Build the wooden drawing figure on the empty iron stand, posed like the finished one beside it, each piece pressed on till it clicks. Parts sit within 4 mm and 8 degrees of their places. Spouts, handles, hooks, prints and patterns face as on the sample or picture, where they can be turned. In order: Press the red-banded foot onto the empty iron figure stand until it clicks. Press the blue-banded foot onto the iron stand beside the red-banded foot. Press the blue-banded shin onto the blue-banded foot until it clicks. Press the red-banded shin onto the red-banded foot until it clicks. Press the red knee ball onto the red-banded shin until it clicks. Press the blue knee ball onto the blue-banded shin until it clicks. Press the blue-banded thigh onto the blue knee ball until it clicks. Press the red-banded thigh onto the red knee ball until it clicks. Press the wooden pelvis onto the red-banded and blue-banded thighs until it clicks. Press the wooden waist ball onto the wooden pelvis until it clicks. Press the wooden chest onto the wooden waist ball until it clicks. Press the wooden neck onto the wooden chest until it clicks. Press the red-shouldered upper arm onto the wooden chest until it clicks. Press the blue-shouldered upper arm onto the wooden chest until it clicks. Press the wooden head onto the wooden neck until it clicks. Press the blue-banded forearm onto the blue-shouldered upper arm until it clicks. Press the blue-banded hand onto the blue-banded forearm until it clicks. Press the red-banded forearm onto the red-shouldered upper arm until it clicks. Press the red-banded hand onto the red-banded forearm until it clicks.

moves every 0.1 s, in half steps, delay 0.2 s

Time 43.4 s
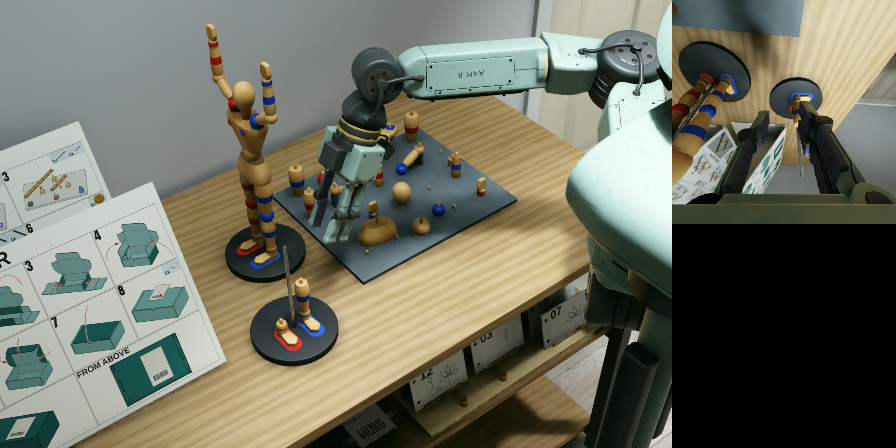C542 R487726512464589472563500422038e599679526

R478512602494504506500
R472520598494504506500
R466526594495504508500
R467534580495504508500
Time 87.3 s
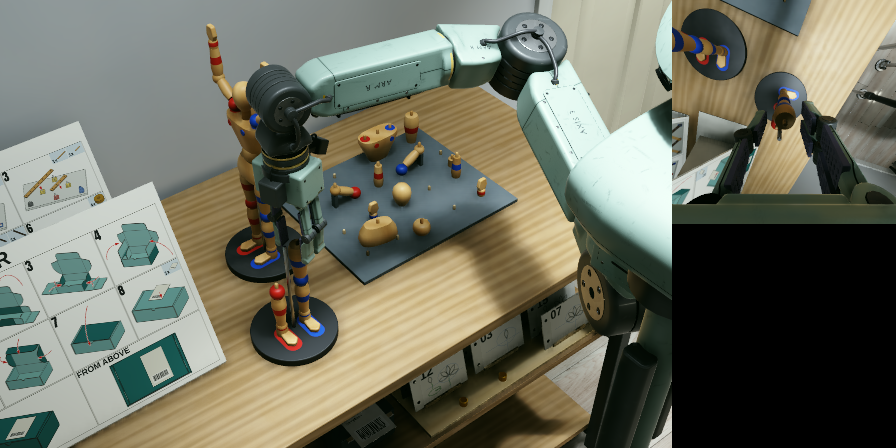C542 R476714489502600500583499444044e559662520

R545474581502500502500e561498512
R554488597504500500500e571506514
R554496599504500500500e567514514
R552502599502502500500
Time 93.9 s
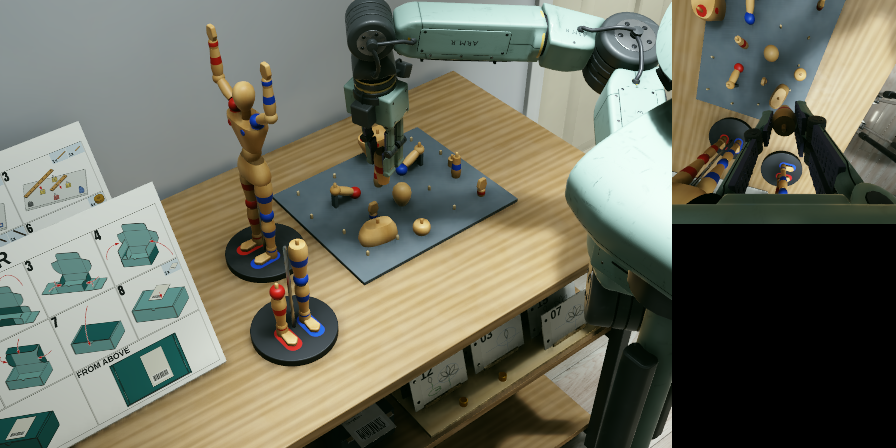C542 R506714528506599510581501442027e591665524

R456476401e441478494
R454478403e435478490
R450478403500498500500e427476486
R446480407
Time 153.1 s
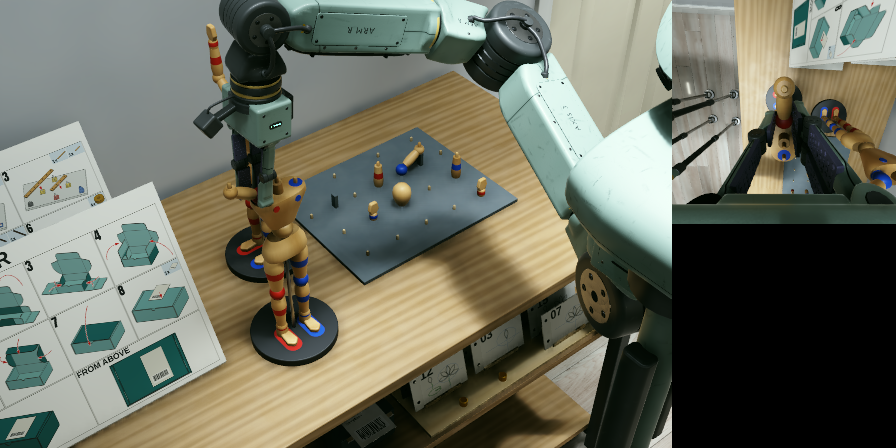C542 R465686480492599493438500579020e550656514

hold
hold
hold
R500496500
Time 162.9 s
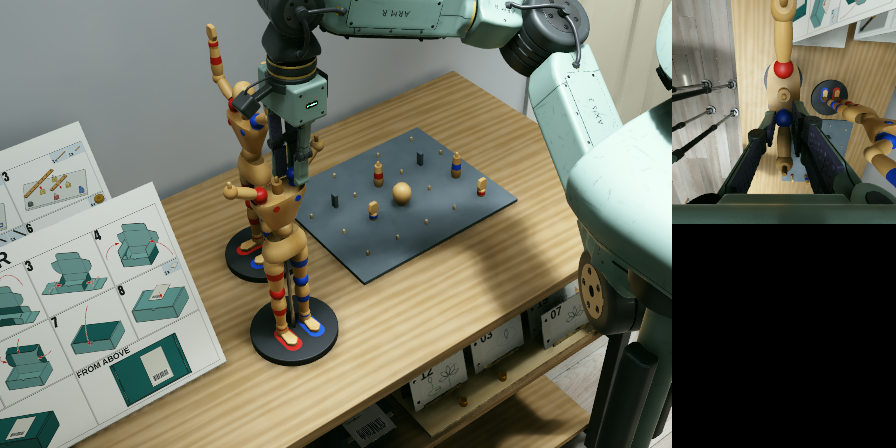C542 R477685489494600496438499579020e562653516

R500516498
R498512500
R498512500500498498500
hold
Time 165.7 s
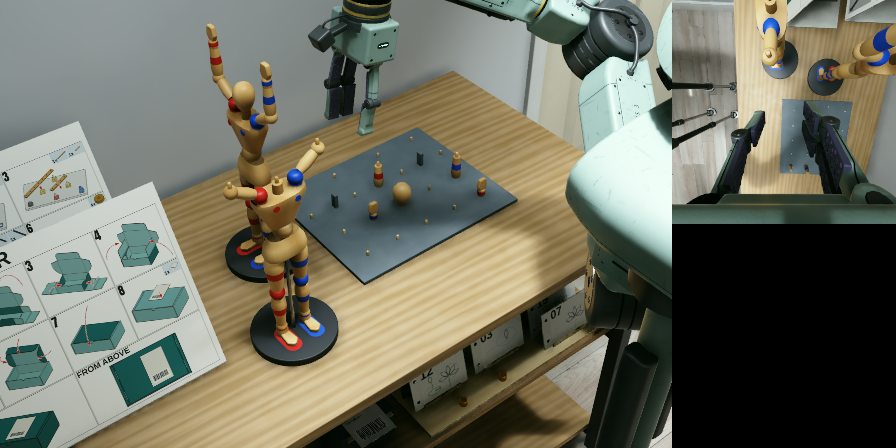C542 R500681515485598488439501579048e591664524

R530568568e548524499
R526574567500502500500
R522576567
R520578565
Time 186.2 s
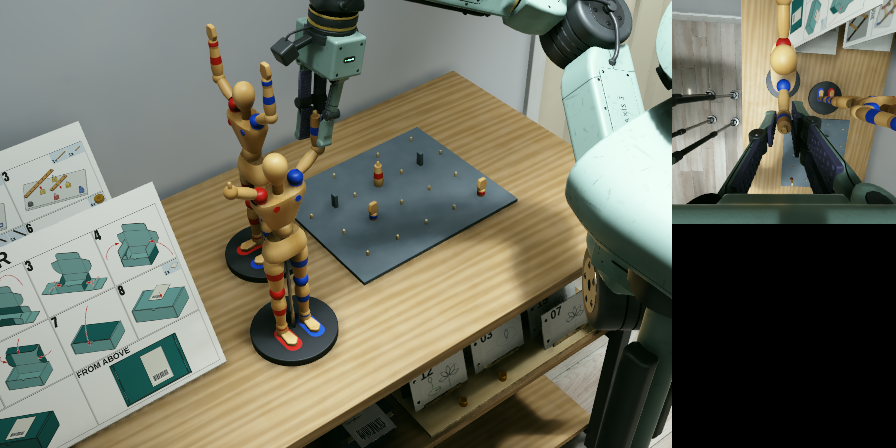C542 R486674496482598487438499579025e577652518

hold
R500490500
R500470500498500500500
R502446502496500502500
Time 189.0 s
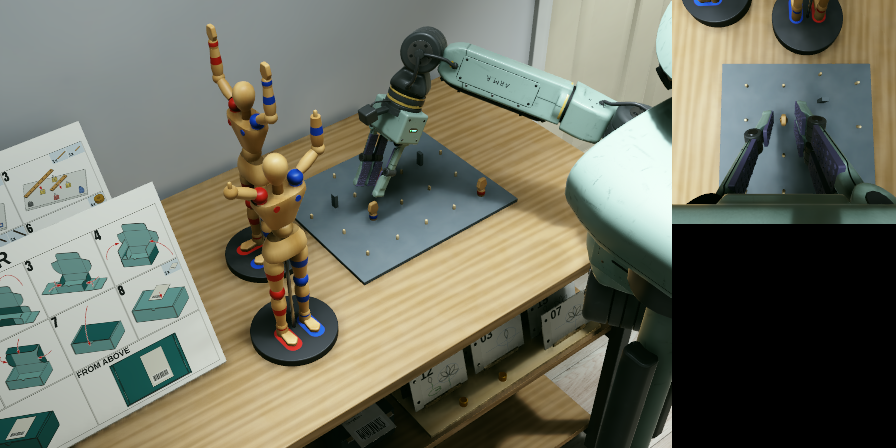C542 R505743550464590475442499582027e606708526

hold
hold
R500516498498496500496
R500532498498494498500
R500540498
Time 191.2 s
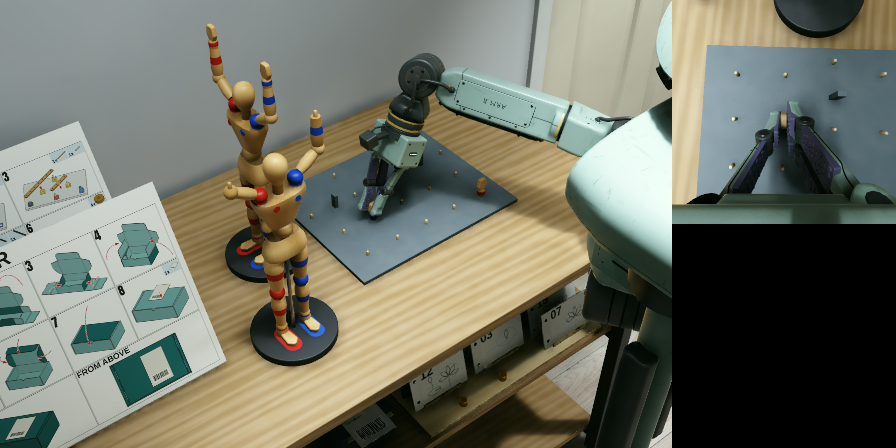C542 R505754550465590473440500580007e605713525

R500460498
R498436496
R498418492
R495406480
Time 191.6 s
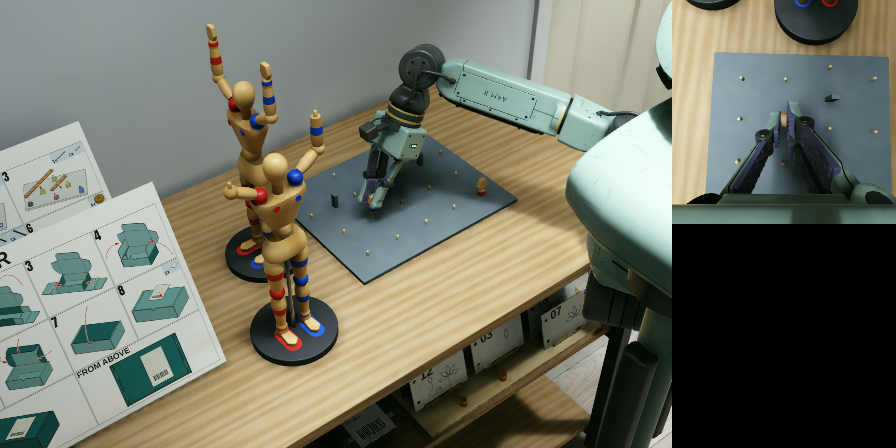C542 R504746550465590473440500580007e605709526

R492400470
R490398463
R487398459
R485400455498498500500
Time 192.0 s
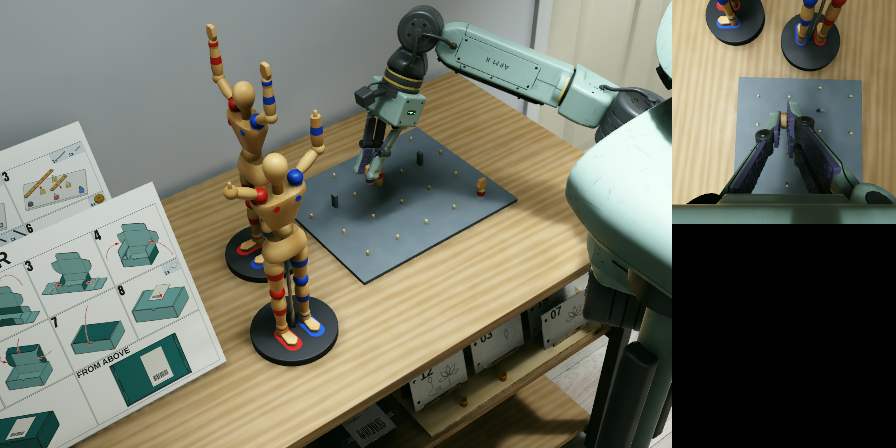C542 R503724544465590474440500580007e604697527

R487404453
R487406455
R487402453
R487402455
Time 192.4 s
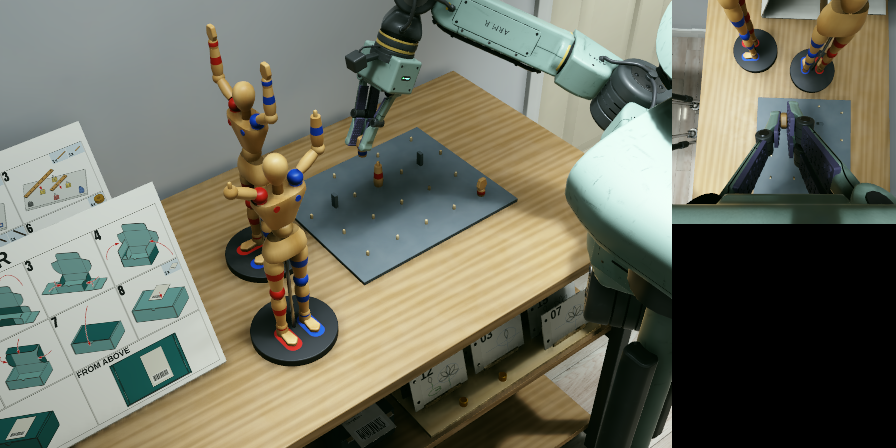C542 R500702534465590473439500580007e600685527

R487400455
R485402457
R487402459
R487400459500498500500
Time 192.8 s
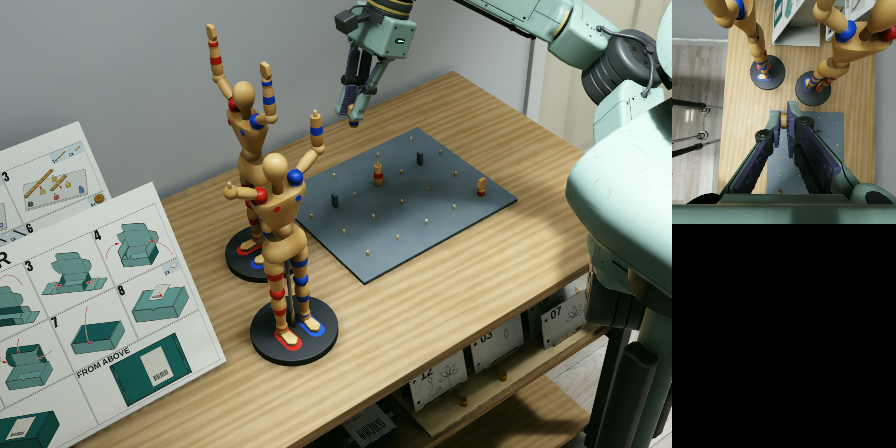C542 R497681524465590473439501579007e594672526

R487404457
R485408451
R483414445
R480440439500498500500
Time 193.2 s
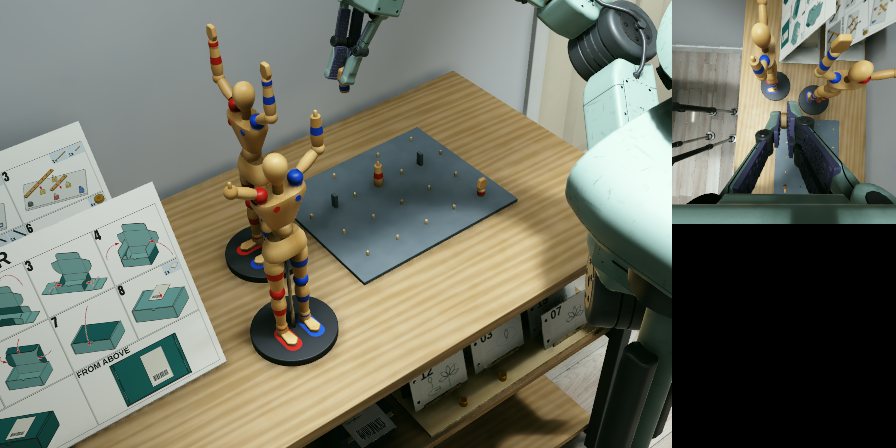C542 R494659514466590473439501579007e587658522

R480466437
R485496453
R492514472
R497514488
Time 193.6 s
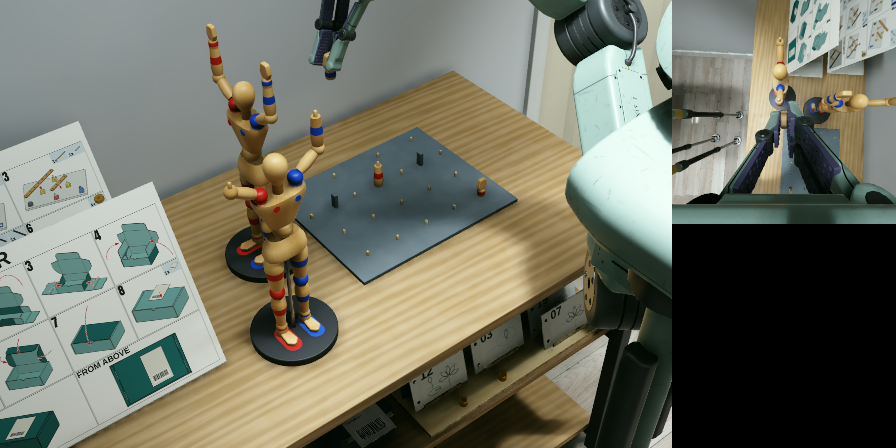C542 R490651502466590473438500578007e582652518

hold
hold
R500500500
R498502500
R492506495
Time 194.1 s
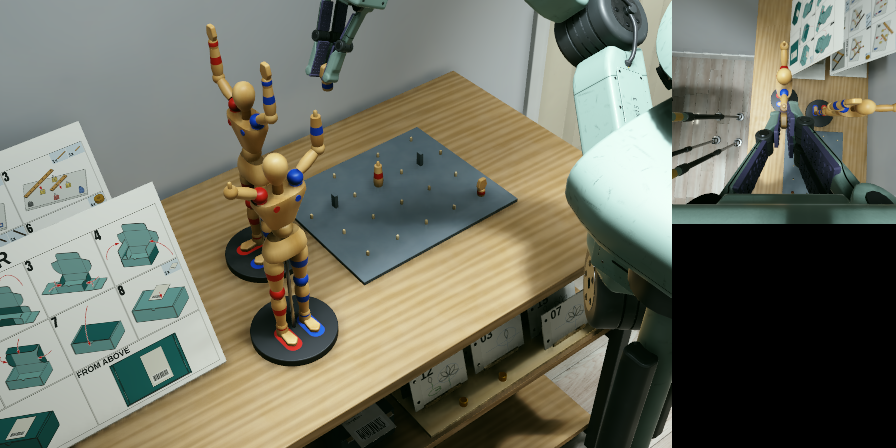C542 R490652500466590472438501578007e582653519

R485512489500502500500
R481516485500504500500
R481518485500504500500
R489518491
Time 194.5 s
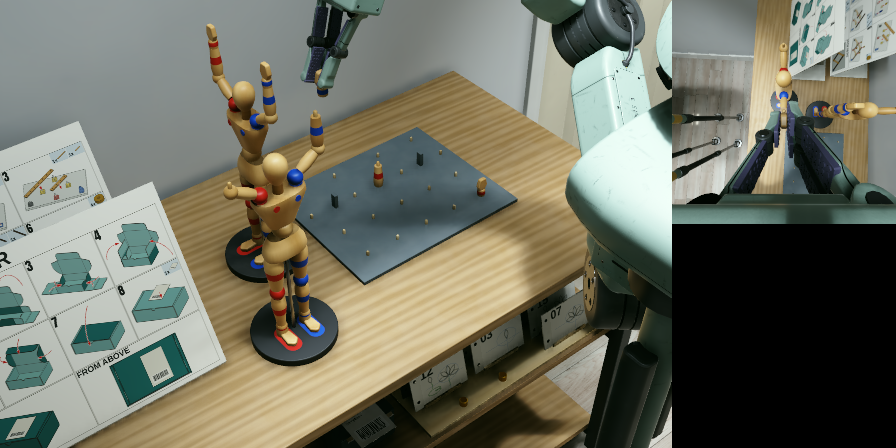C542 R487655498466590473439501579007e581653519

R496516496
R498512500
R500508500
R500508500
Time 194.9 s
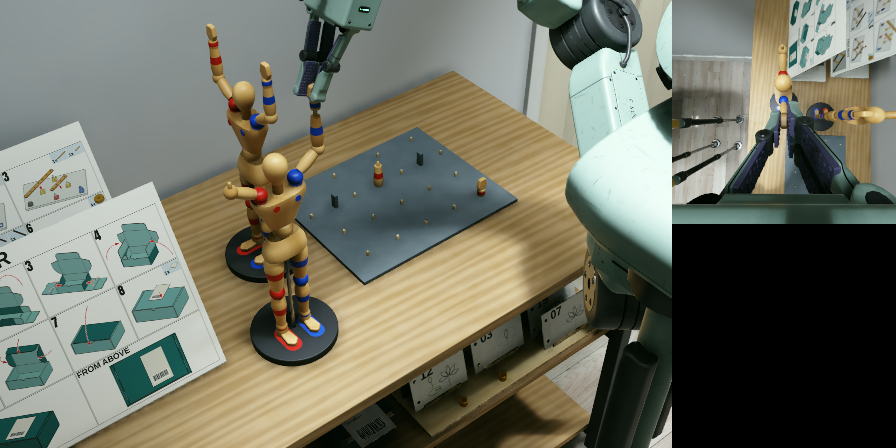C542 R486658497465590473440501580007e581654520

R500508500
R500506500
hold
hold
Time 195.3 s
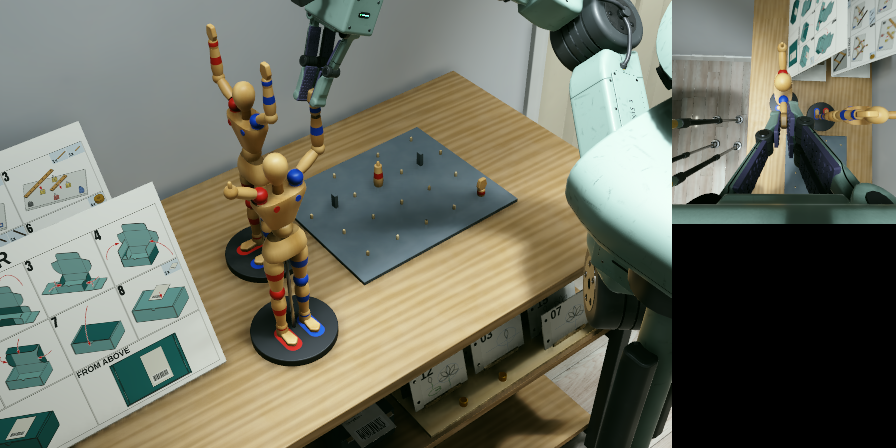C542 R486660497465590473440501580007e581655520

R500508500
R500516500
R500514500
R498514500
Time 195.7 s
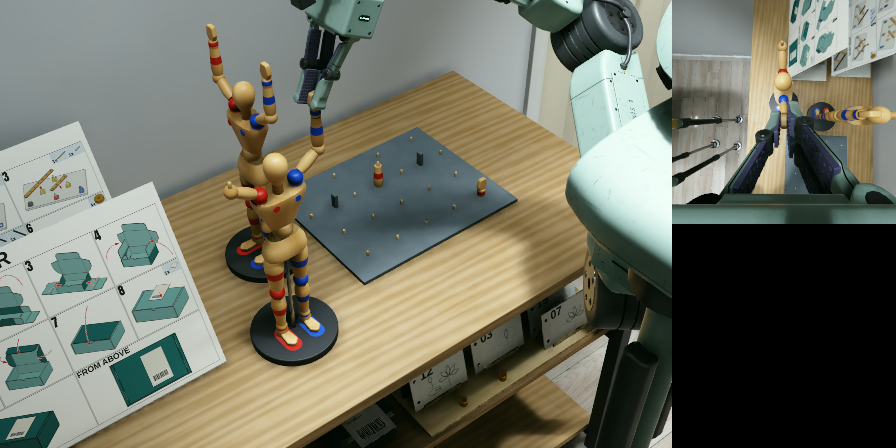C542 R486661497465590473440500580007e582656520

hold
hold
R496506498
R498500498
R498500500
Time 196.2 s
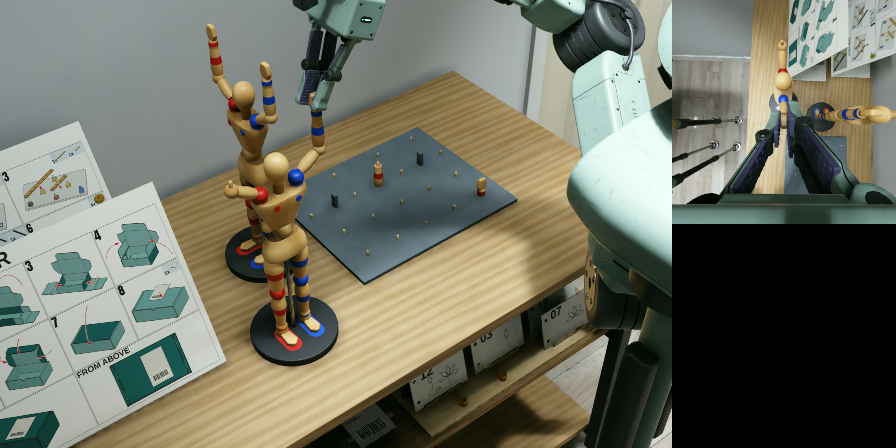C542 R486661497465590473440500580007e582656520

hold
R500500500
hold
R500500500500500500526
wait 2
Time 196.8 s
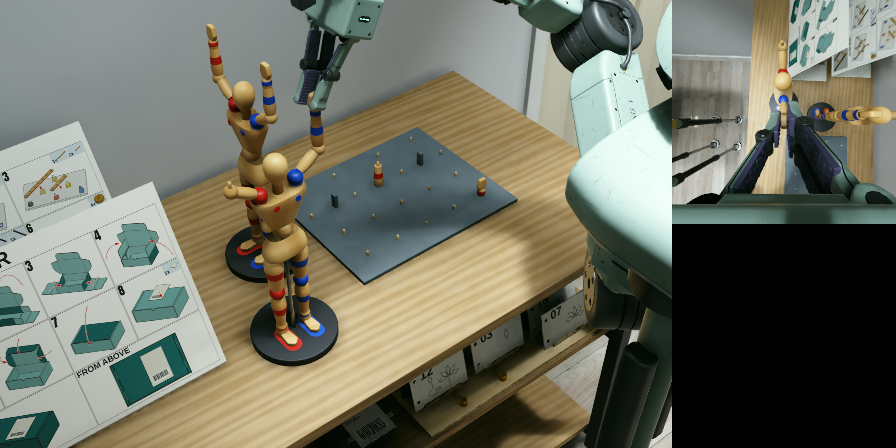C542 R486661497465590473440501580007e582656520

hold
hold
hold
R500498500
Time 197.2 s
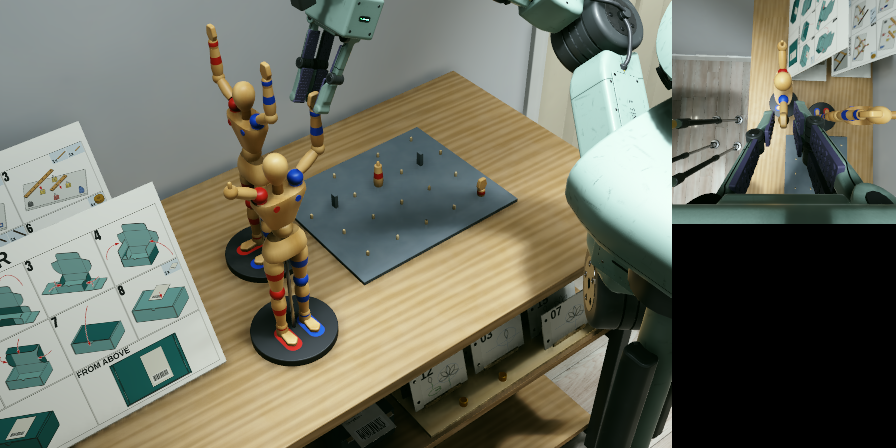C542 R486661497465590473440501580032e582656520

R500482500
R502464504
R510460525502500498500
R519470551504502496500
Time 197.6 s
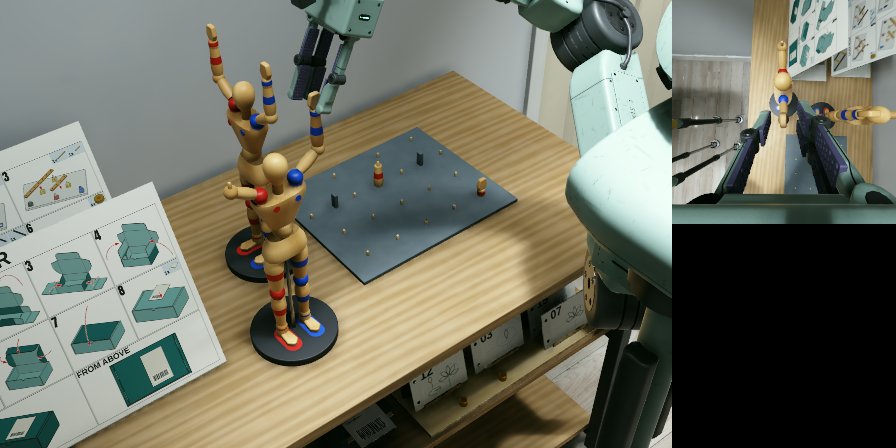C542 R486658497465590473440501580033e581654519

R527500572504502496500
R532528588504500496500
R532550592506500494500
R528558588506500494500
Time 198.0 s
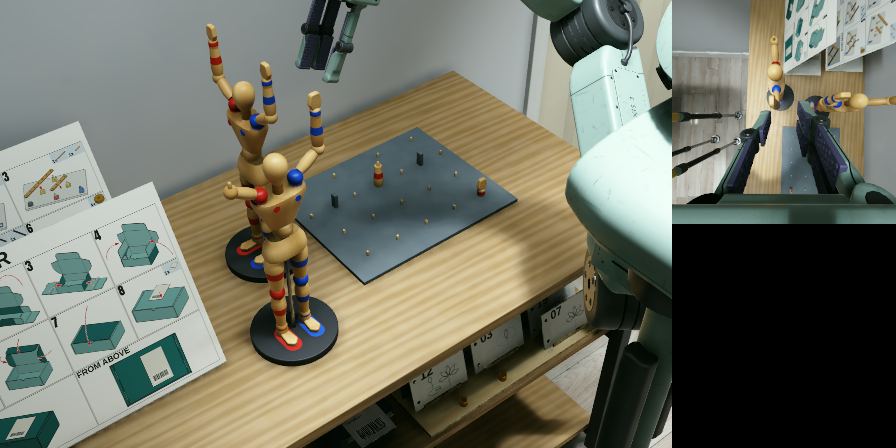C542 R490655509467591475440500580033e582654520

R525564581506500494500
R523570579506500496500
R521576573506502496500
R520578569504502494500
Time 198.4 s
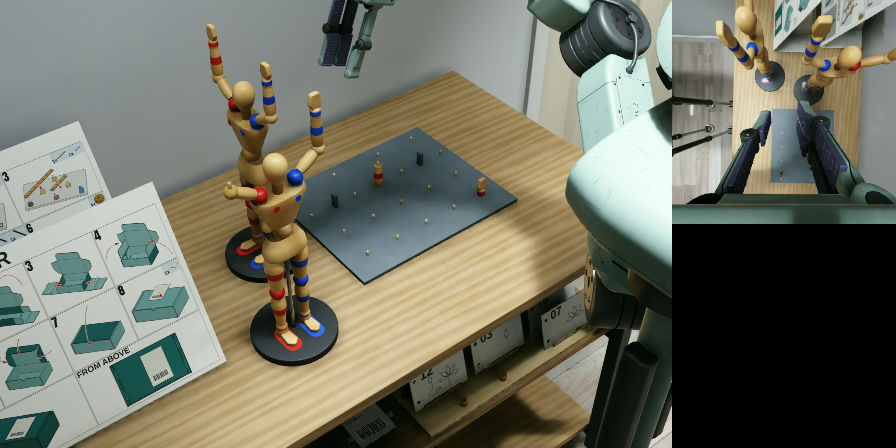C542 R496668528472593478440500580033e587662523

R518580567504500494500
R516584565504500496500e518520505
R514586561504500496500e522510501
R516586559506502496500
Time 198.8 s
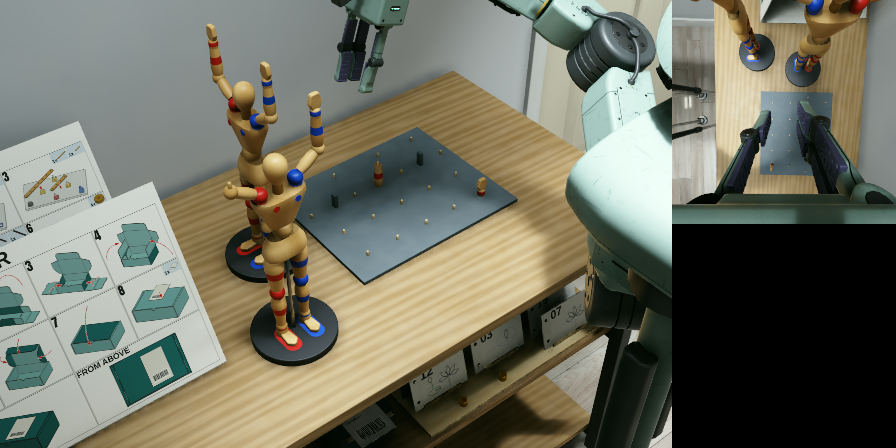C542 R500685543475595481440501580033e591670525

R514590559506500494500
R514590559504500494500
R511590555504502496500
R511590551504502496500
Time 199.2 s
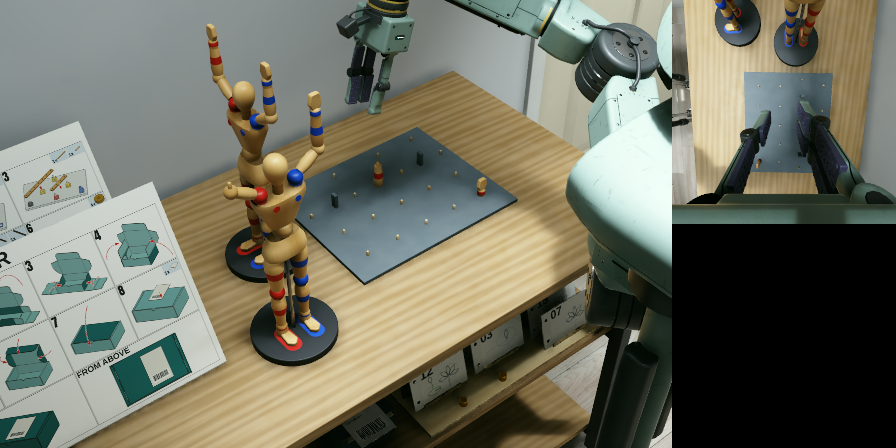C542 R504705556479596483440501580033e592676527

R511590549504500496500
R509592548504502498500
R508584540504502498500
R506568530504500498500
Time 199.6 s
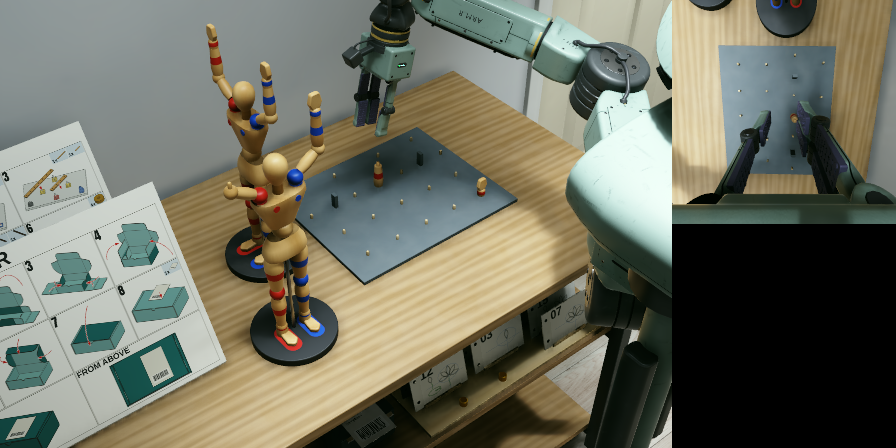C542 R506725568482597485441501581033e591685529

R503552518504500498500
R503538510
R502520504
hold
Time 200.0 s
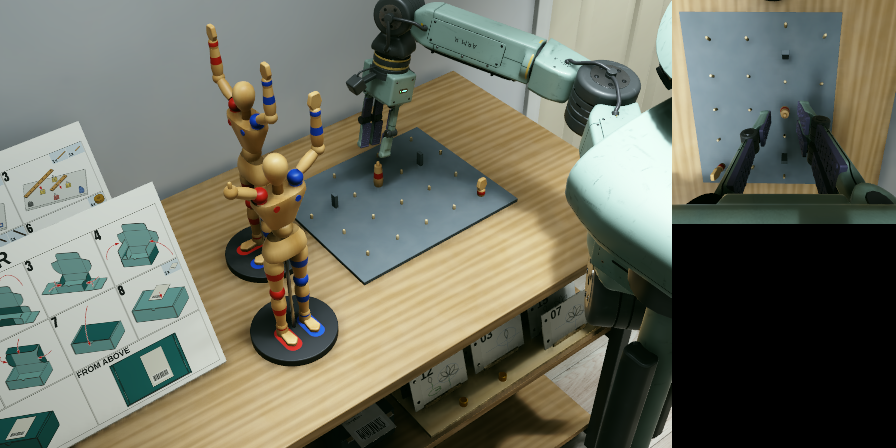C542 R507739573483598487442501581033e590691529

hold
hold
R500520500
R500542500500502500500
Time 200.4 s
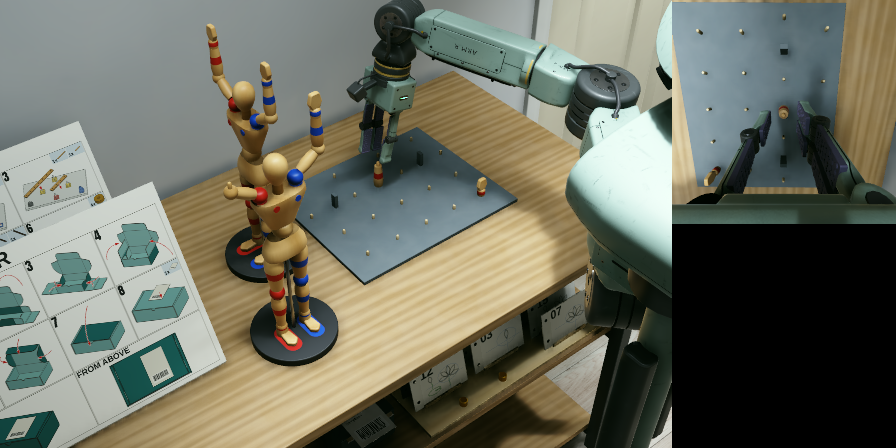C542 R507741574483598488442500581033e591691529

R500556498
R500558498
R500548500
R500534500
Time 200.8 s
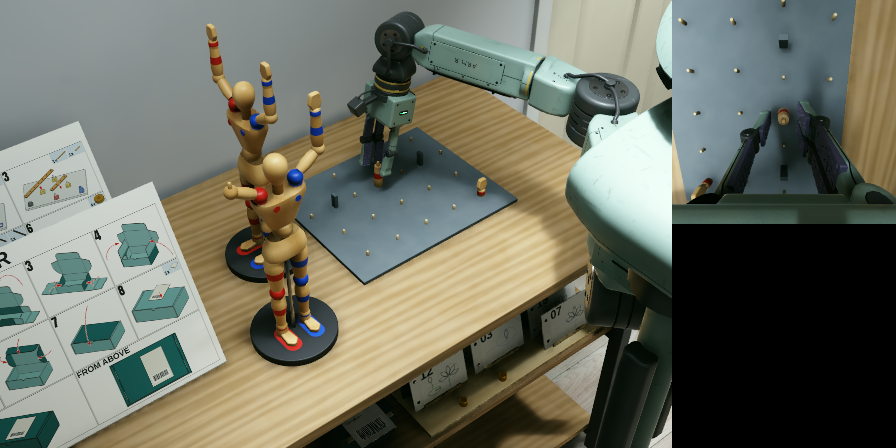C542 R507752574483598488443500582033e592697529

R500518500
hold
hold
hold
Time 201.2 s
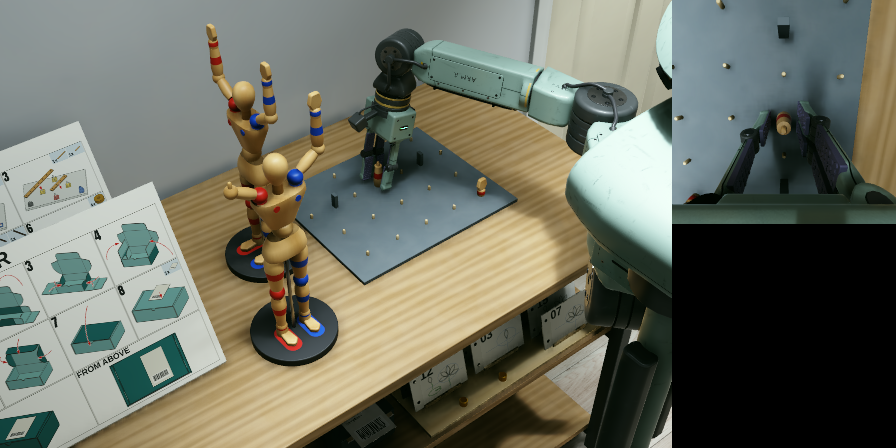C542 R507756574483598488443500582033e592699529

R500500500500500500467
hold
hold
hold
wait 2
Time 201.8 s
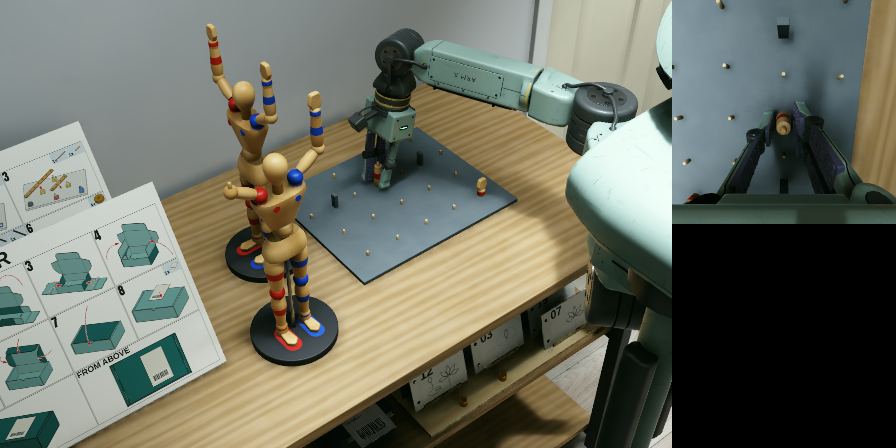C542 R507756574483598488443500582018e592699529

hold
hold
R500488500
R500470498
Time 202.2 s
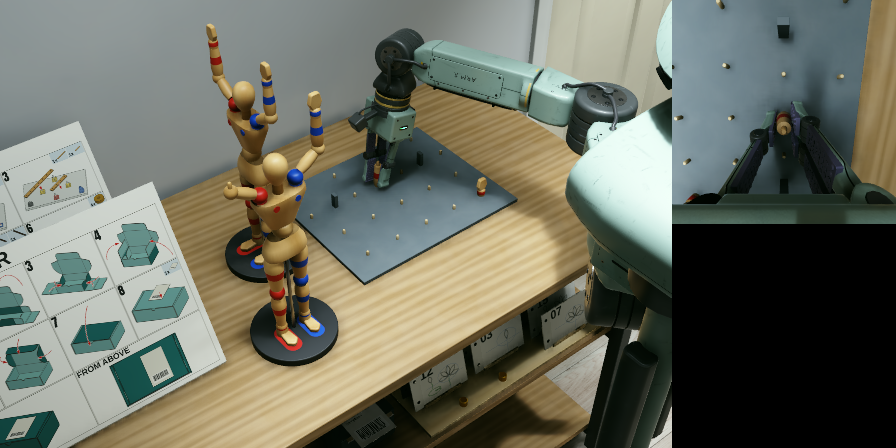C542 R507756574483598488443500582017e592699529

R499452488502500500500
R500438470
R503436448502498500500
R503438426
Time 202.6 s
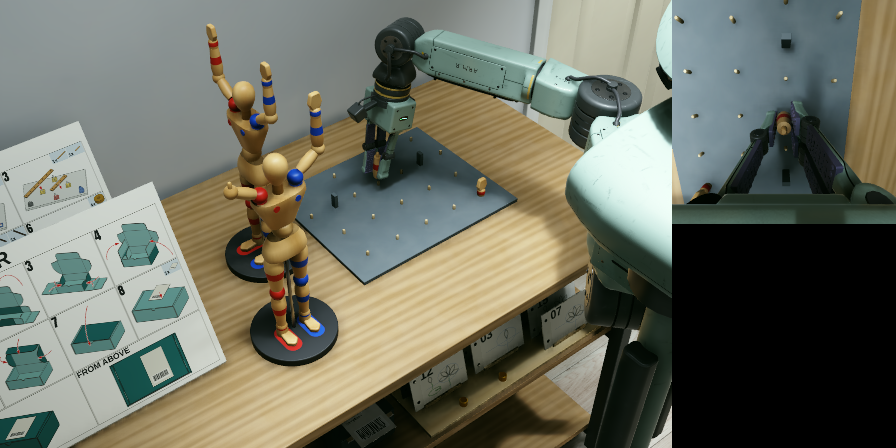C542 R507747570483598489442499582016e594694529

R505444412500500500500
R502444406
R502448406
R502448404
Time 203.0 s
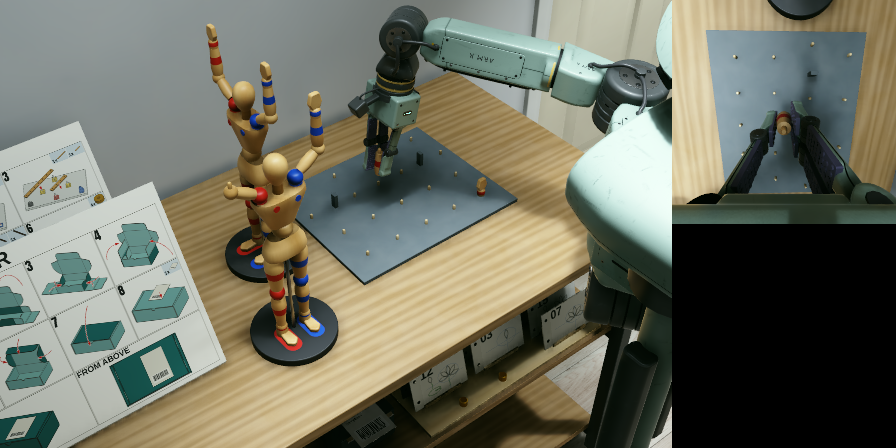C542 R508734553483598491442497582016e602687527

R502448406
R500446406
R498446404
R496446408498500502500
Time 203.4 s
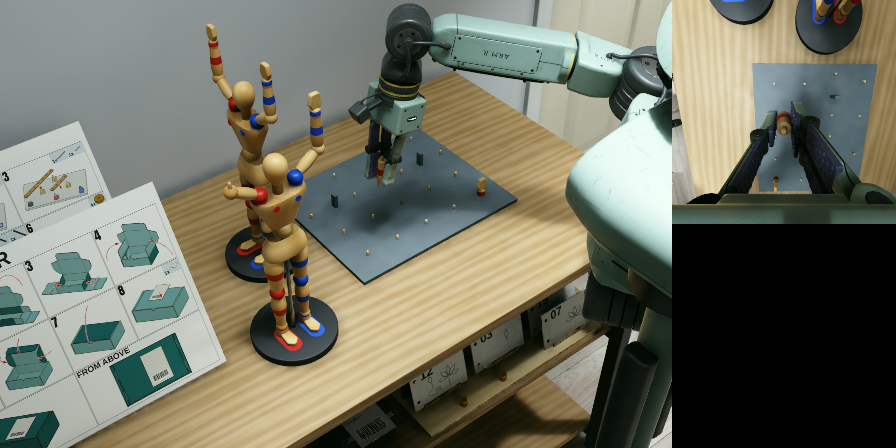C542 R508722532483598491442498582016e606680525

R496442410
R494436410496500502500
R493434412
R489432417
